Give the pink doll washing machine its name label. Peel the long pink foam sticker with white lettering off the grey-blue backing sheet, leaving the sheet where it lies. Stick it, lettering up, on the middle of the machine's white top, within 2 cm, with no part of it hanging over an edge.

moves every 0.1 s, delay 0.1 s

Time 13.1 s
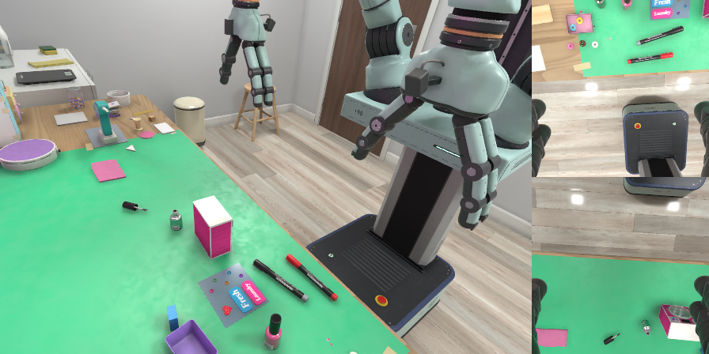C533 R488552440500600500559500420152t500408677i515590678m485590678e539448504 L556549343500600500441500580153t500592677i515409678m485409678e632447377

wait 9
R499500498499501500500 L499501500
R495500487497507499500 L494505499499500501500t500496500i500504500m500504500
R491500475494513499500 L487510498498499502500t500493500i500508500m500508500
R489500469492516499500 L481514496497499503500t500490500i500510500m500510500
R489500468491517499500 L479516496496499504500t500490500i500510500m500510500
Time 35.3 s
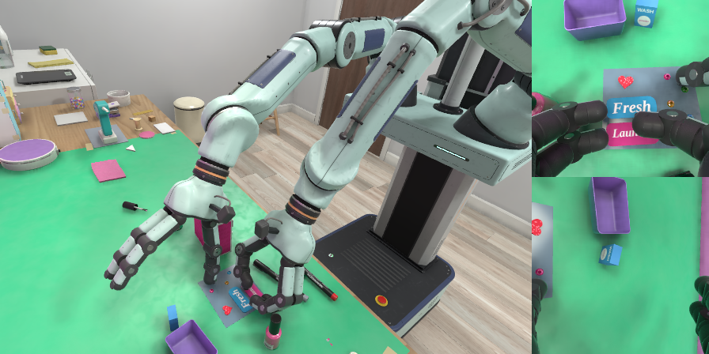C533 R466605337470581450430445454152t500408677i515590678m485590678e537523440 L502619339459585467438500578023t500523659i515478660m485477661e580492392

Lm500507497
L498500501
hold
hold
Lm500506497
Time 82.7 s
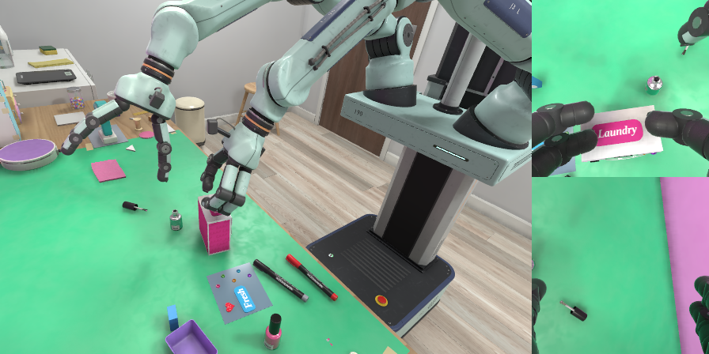C533 R431577383465583458420450468152t500408676i515590678m485590678e522493466 L476593377452585478467506594047t500535659i515466660m485466660e577483419

hold
L499502501501499500500
L499505502502498500500
L499508502502498500500
L500509501
hold
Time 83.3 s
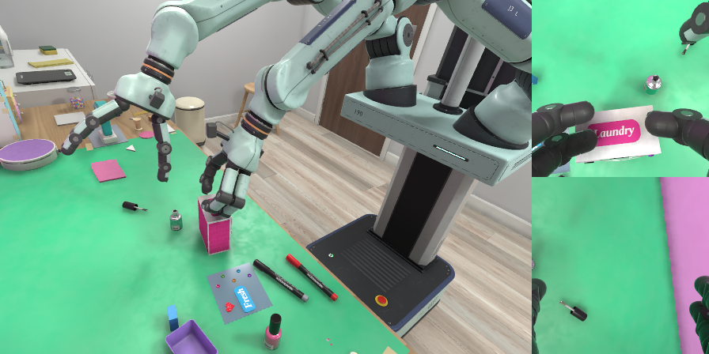C533 R431577383465583458420450468152t500408676i515590678m485590678e522493466 L476595378452585479465504594047t500535659i515466660m485466659e576484419

hold
L500500501
L500496502m500499502
L497496509
L494498515500500501500
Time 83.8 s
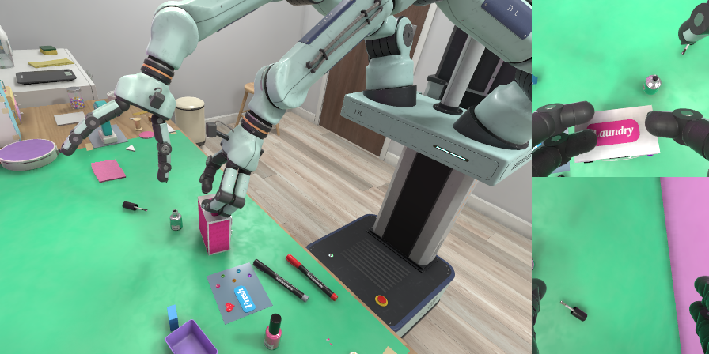C533 R431577383465584458420450468152t500408676i515590678m485590678e522493466 L475595378452585479465504594047t500535659i515466660m485466660e576484420

L495504513
L498507505
L500506499m500501500
L501504500
L501500500m500500501
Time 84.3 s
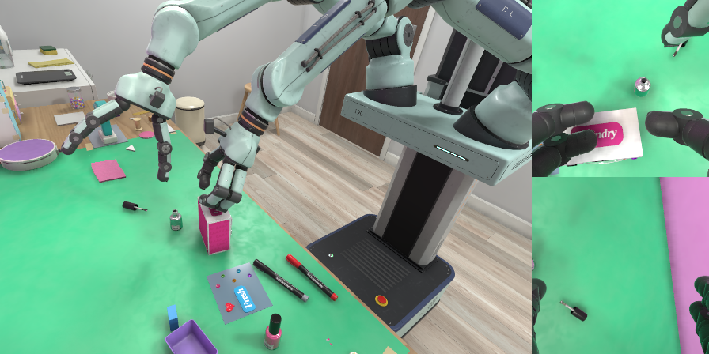C533 R431576383465583458420450468152t500408676i515590678m485590678e522493466 L473595382451585478465504594047t500535659i515466660m485466659e575486423

L500496502
L497496508
L494499514
L496505512
L498508505
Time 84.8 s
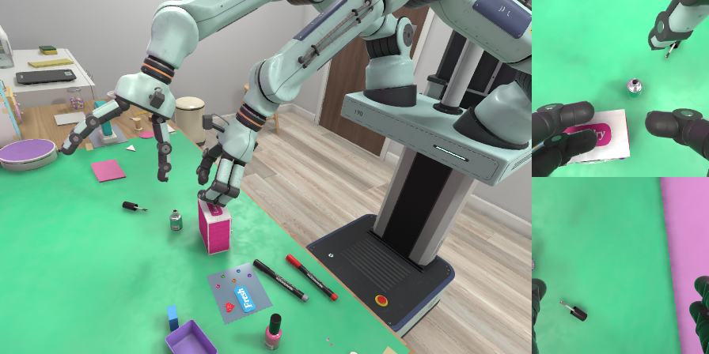C533 R431577383465583458420450468152t500408676i515590678m485590678e522493466 L472595386452585479465504594047t500535659i515466660m485466660e575486426

hold
hold
hold
hold
hold
L501491501m500500502
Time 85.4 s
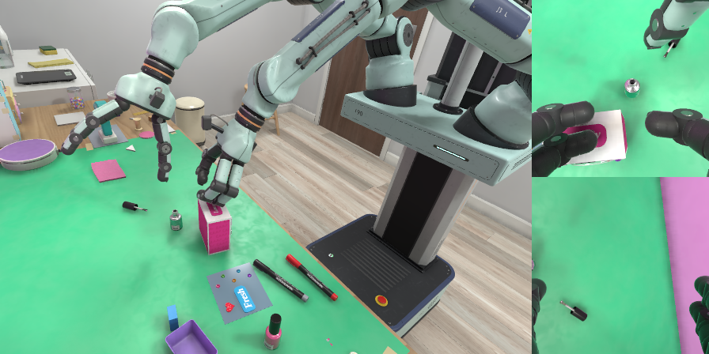C533 R431577383465583458420450468152t500408676i515590678m485590678e522493466 L472596386452585478465504594047t500535659i515466660m485466659e575487427

L502478501t500502503i500498503m500497505
L505463502t500504506i500495506m500495507
L511457504t500501501i500498502m500498502e517467502
L515460506t500504505i500496505m500497505e519466504
L517469506t500507510i500494509m500497507e518471506
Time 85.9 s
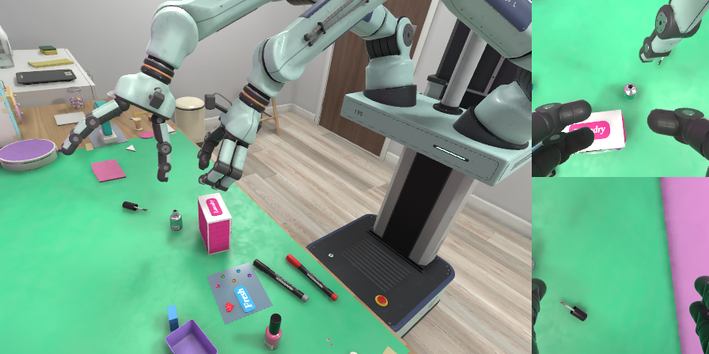C533 R431577383465584458420450468152t500408676i515590678m485590678e522493466 L474583388451585479465503594054t500538663i515462665m485462665e579477428

L512482504t500508512i500492512m500494511e511483505
Lm500495508e504494502
L500500500i500499503m500497504
hold
hold
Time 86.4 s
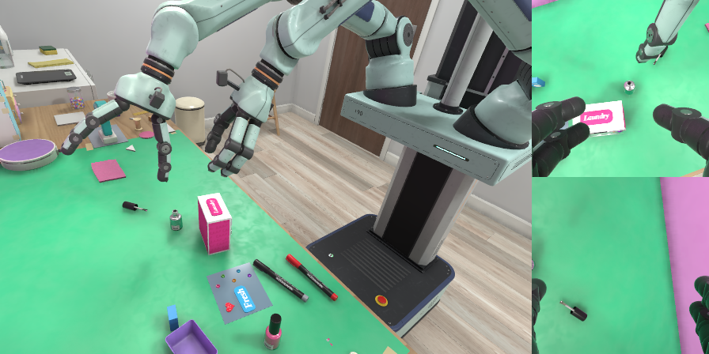C533 R431577383465584458420450468152t500408676i515590678m485590678e522493466 L479574390451585479465503594070t500547675i515454677m485454677e584469430

hold
Lt500501500
Lt500501500
hold
hold
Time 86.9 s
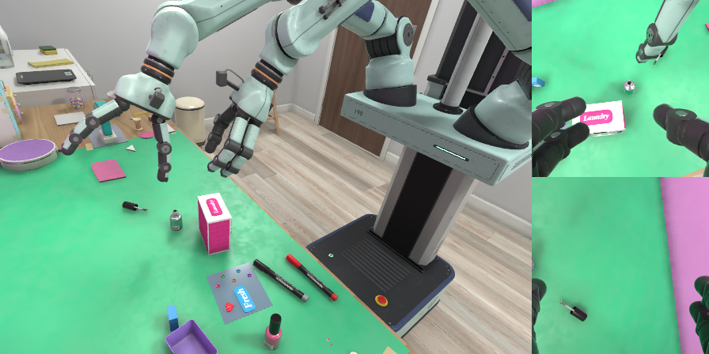C533 R431577383465583458420450468152t500408676i515590678m485590678e522493466 L478574390452585479465504594071t500547675i515454676m485454677e584469430

hold
hold
hold
hold
hold
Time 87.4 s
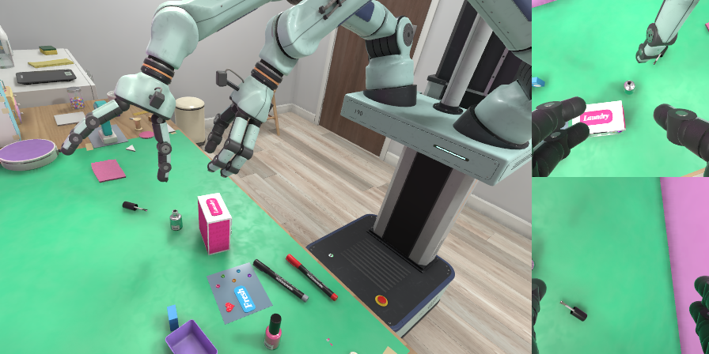C533 R431577383465583458420450468152t500408676i515590678m485590678e522493466 L478574390452585479465504594071t500547675i515454676m485454677e584469430

done
